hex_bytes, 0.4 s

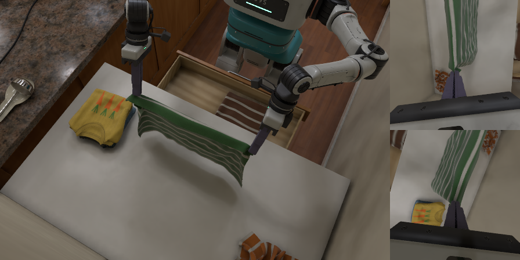R -190 965 610, -10 88 -47, -23 -48 -85, 2. L 172 967 409, -30 89 -35, 35 45 82, 2. Base. Camera 2121, 0 90 44, 100 0 0

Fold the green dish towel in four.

800800800800800800FFF800800800800800800FFF800800800
